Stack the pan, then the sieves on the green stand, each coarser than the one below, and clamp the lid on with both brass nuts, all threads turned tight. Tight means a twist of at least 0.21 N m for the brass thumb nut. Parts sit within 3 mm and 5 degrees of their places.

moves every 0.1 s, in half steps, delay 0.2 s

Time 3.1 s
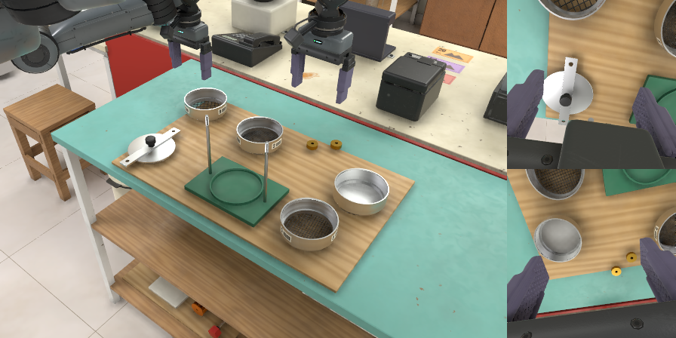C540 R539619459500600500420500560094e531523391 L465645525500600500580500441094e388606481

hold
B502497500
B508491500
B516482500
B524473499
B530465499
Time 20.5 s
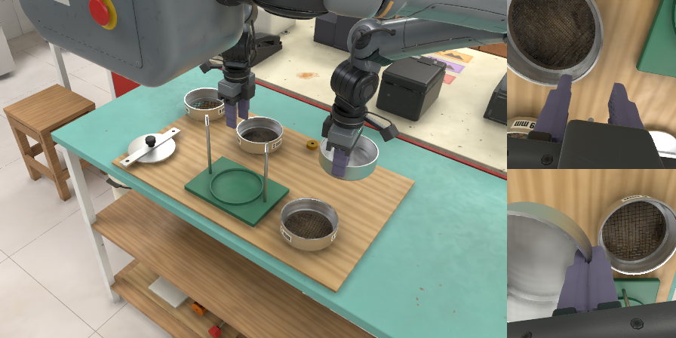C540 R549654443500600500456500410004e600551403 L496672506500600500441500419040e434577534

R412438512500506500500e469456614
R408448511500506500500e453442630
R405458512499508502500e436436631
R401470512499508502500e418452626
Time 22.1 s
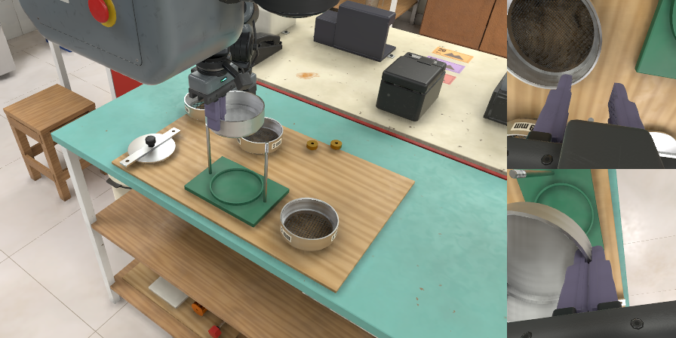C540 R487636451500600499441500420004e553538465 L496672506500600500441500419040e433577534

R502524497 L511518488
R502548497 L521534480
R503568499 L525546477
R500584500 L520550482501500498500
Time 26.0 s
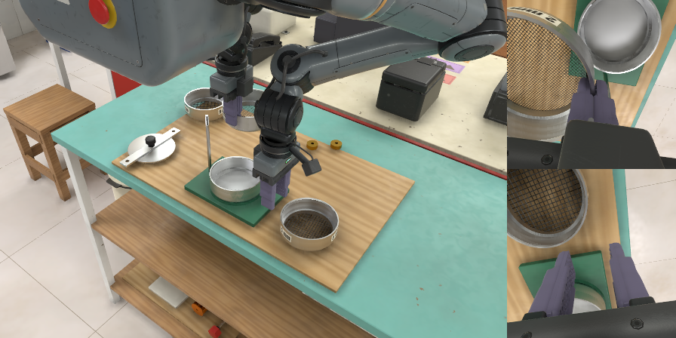C540 R522667423500600500441500420037e592569412 L494646471501600500441501419004e464550532

R553520461e519484384 L478460422e575448442
R532514477e506492422 L480470431e567456440
R515508490e501498459 L485482450e549472452
L490492469e526490471
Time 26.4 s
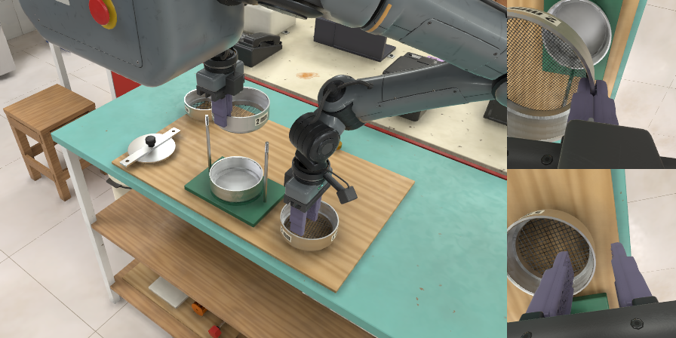C540 R534672414500600499441499420040e597567385 L489637454501600500441501419004e481537520

L495498485
hold
hold
hold
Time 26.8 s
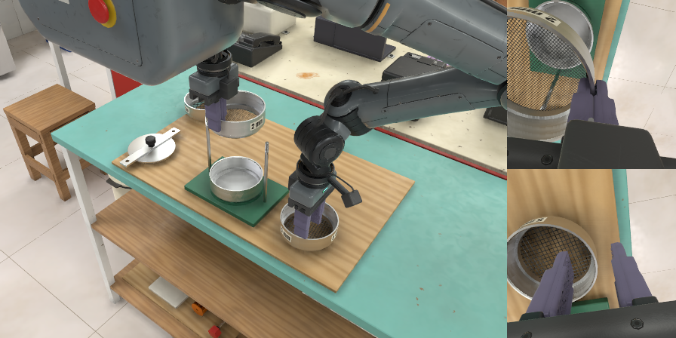C540 R535672413500600500441500419040e597567383 L487636450500600500441500419004e484536516

R493506505 L501510503502500501500
R485518510 L501526503
R478534517 L499550502
R475544520 L499574502
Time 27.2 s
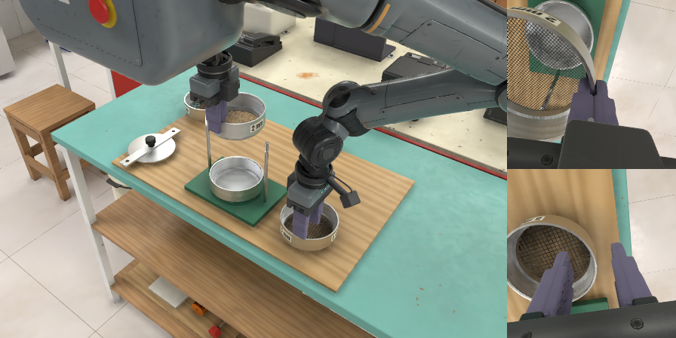C540 R533674414500600500441500420040e596569386 L487639450500600500441500419004e485538516

R479550516 L500590500
R488548509 L500596500e480590502
R496538502 L500592500e474590501
R497526501 L499582502e470580499
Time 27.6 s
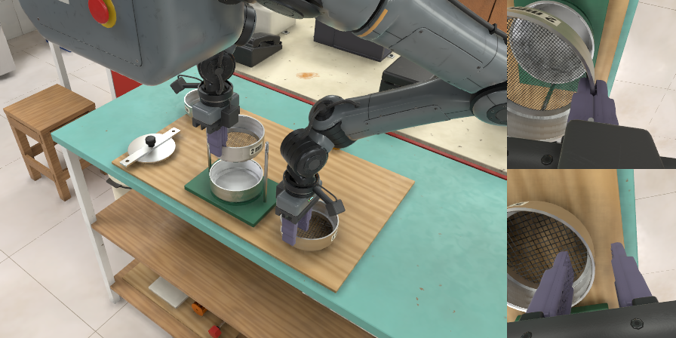C540 R529684418500600500441500420040e592577392 L487658450500600500441500420004e483554515

R500512500 L502560501e469564501
L500542500
L500528500
L500520500
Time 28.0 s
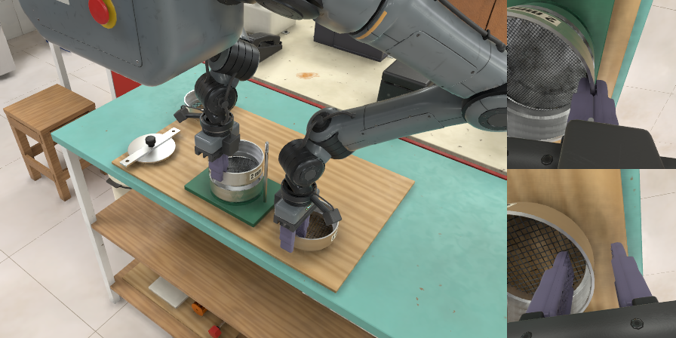C540 R529688418500600500441500419040e592578392 L487673450500600500441500419004e477568515

L502510501
hold
hold
R500502500501500498460 L499504502500500500524
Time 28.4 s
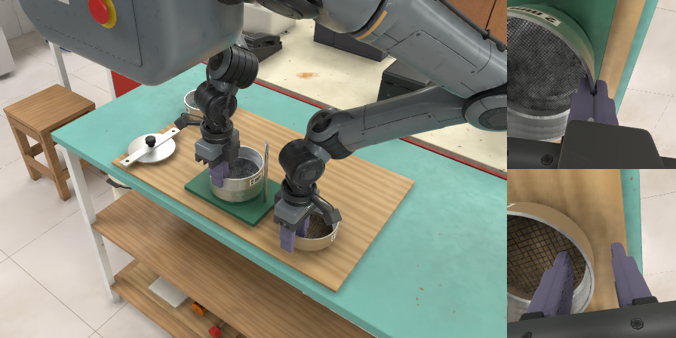C540 R529688418500600500441500420040e592578392 L487675450500600500441500419004e476570515

hold
R500500500
hold
hold
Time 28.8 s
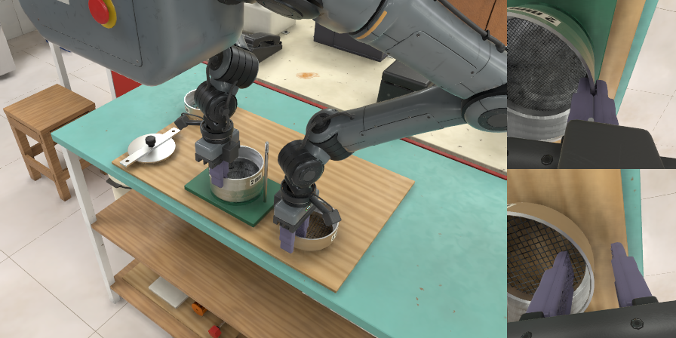C540 R529688418501600500441500420035e591578392 L487675450500600500441500419004e476570515

L500500500
hold
hold
R500498500 L500498500
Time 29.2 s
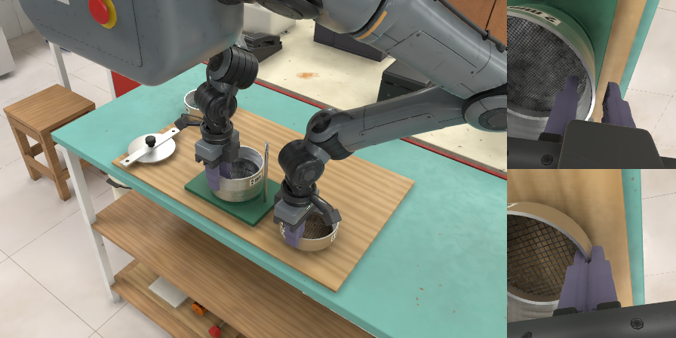C540 R529688418500600500441500420004e591578392 L487676450500600500441500419028e476570515

R500488500 L500488500
R500472500 L497472501
R499446502500500500500e513478501 L491450504
R498422503e517470507 L479438513500500500503
R498406511e515468518 L453448533
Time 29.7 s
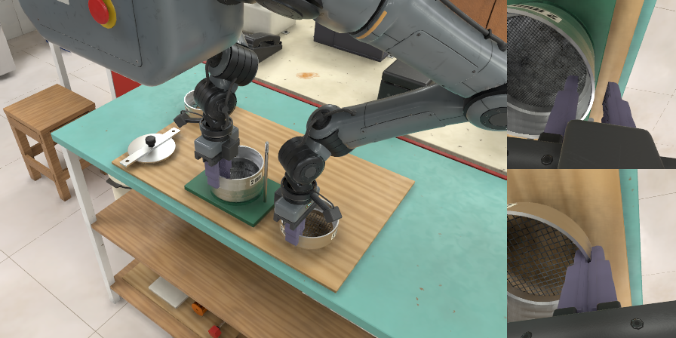C540 R529683417500600500441500420004e593576392 L487671451500600500441500419028e476567517

R499402518e515466534 L431470552
R508408537e513458549 L421492568
R521416556e511448557 L426504575e387506571
R524422570e511430569 L435512580e343528571
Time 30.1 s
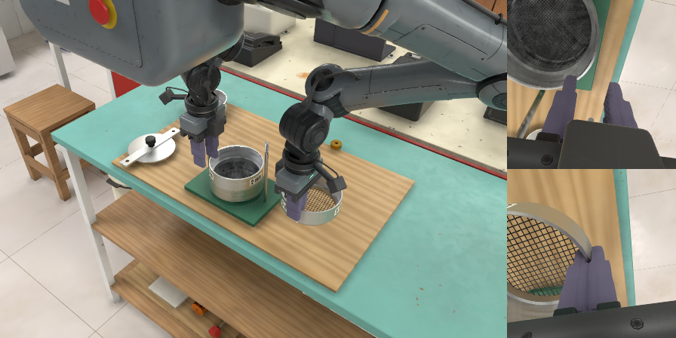C540 R529663420500600500441500420004e596567398 L475662459500600500441500420031e466560528

R518426573e507414580 L439518582e322526556
R498424571e494404594 L448520590e323510538
R479426564e479404604 L454520596500500500504e337490521
R452438560e454414619 L462518598
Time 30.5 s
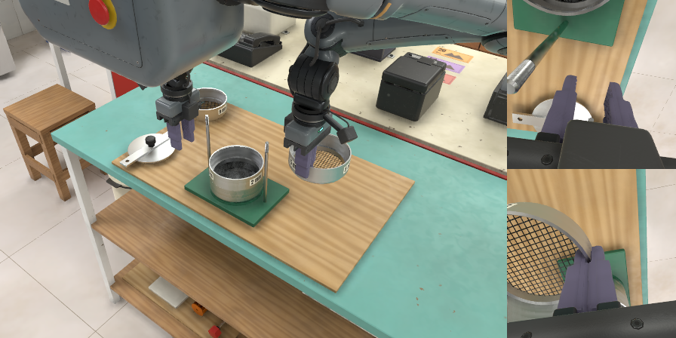C540 R533646435500600500441500420004e597550415 L462665477500600500441500420031e430564541

R430454554e438442619 L468516599500500500505
R412474539e421462616 L478514603e405478493
R402490526e407476613 L483514601e421486489
R397504507e399498603 L487512603
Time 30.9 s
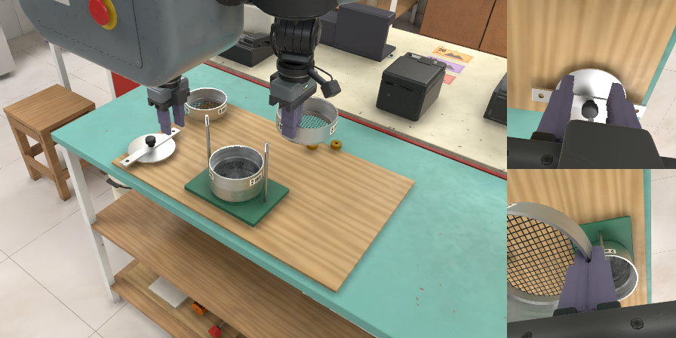C540 R521634447500600500441500420004e585536440 L454668499500600500441500419036e405558542

R399508495e395506589 L494508605
R406510494e401510572 L502506605
R418510499 L505506602501500498503
R441504505 L509504596
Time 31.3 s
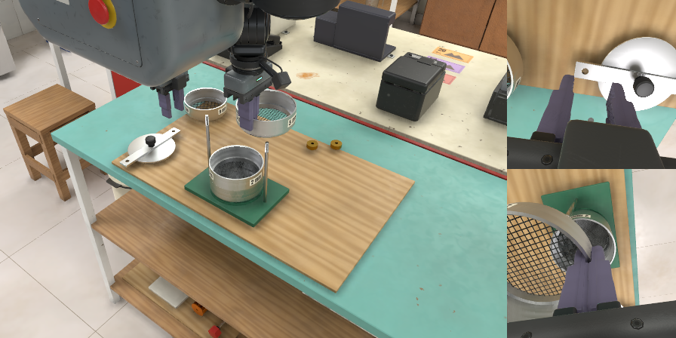C540 R499635449500600500441500419004e562537460 L452671522500600500441499420036e397554541

R466502510 L511502585
R488500509 L512500560
L507500536
L503502515
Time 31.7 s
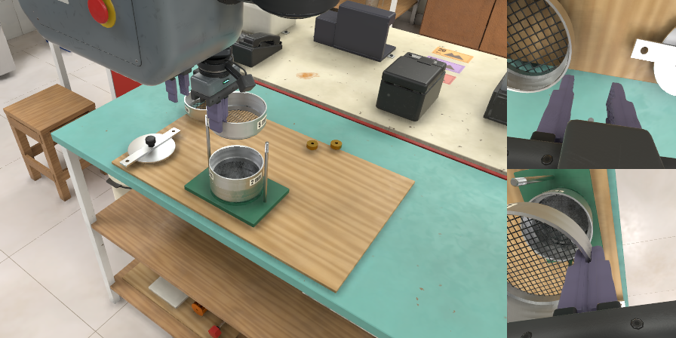C540 R488636450500600500441500419004e553539465 L454672541500600500441500419039e398552542

hold
hold
hold
hold
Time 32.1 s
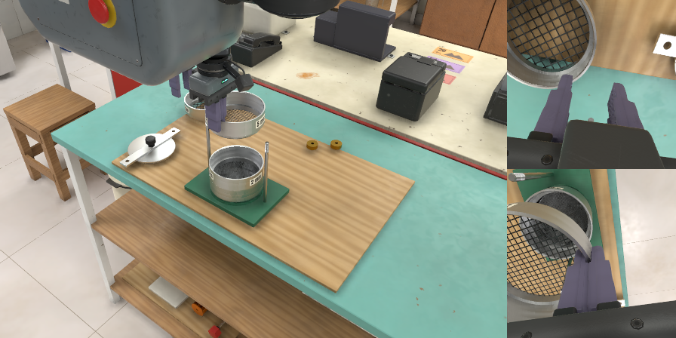C540 R487636450500600500441500419004e553539465 L454672545500600500441500419039e399552542

hold
R502512501 L506508497
R502530501 L514518492
R500554500 L524532486
R500576500 L528544484
R500588500e491560495 L522550485
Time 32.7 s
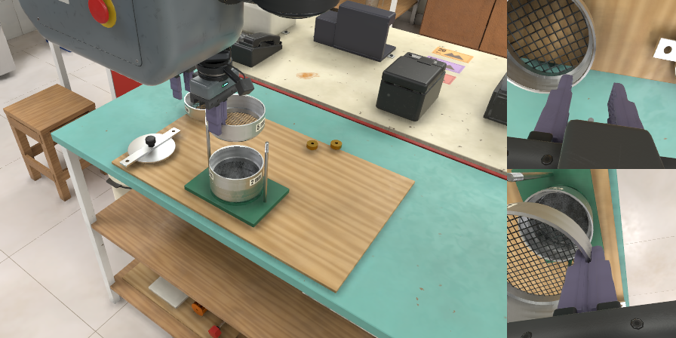C540 R488641450500600500441500419004e553544465 L457675543500600500441500419039e403555542

R500586500503500499500e491558492 L514548492e535526499
R500566500e501556487 L504538498e526518499
R500544500e509554480 L502526501e514516496
R502532501 L500514500
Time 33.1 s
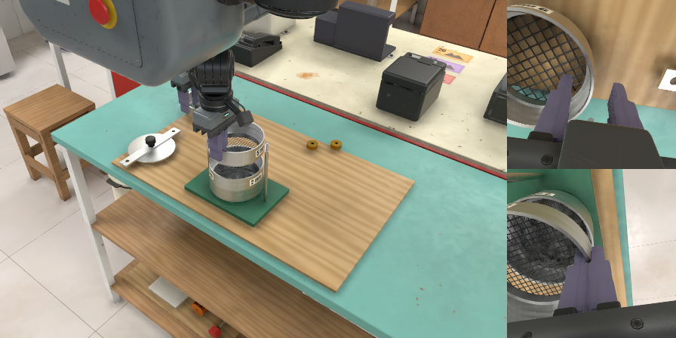C540 R488660450500600500441500419004e552557463 L461685541500600500441500419039e410561542

R500522500 L500504500
R502510501
R500502500
hold
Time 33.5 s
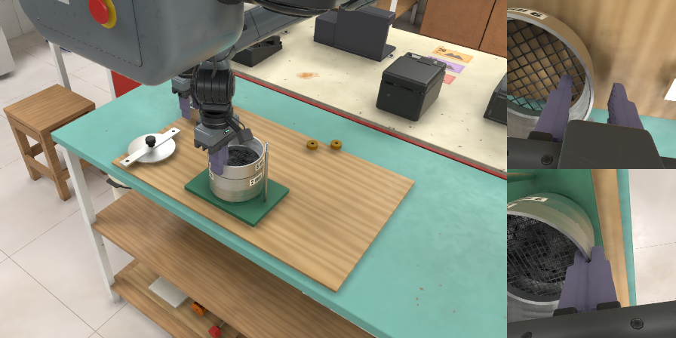C540 R488666450500600500441501419004e552563460 L461688541500600500441500419039e410562541

hold
R500502500500500500524 L500500500500500500461
hold
hold
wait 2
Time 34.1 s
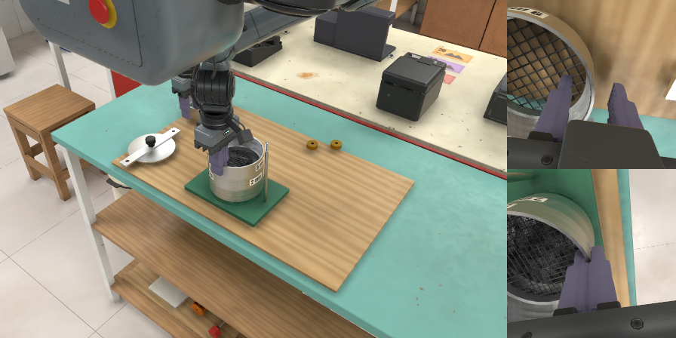C540 R488666450500600500441500419016e552563460 L461688541500600500441500419039e410562541

hold
hold
hold
R500492500 L500494500
